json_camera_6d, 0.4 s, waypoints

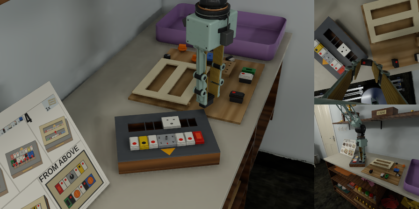R 148 -36 1195, 3 83 55, 70 -41 59, 45. Base. Camera 758, -1 -83 -56
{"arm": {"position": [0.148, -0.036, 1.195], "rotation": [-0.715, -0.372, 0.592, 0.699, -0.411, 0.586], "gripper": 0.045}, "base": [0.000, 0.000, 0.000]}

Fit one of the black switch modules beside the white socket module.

{"arm": {"position": [0.107, -0.020, 1.168], "rotation": [-0.977, -0.105, 0.183, 0.211, -0.547, 0.810], "gripper": 0.036}, "base": [0.000, 0.001, 0.000]}
